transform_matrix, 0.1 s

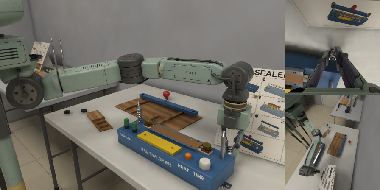R 630 -525 45, 0 0 -100, 21 -98 0, 18. Base. Camera 17 -796 462, 64 69 -33, 73 -69 -4
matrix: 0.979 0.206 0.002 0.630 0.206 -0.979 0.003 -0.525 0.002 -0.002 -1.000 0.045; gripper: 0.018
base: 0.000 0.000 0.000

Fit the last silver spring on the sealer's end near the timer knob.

matrix: 0.979 0.206 0.002 0.630 0.206 -0.979 0.003 -0.525 0.003 -0.002 -1.000 0.045; gripper: 0.010
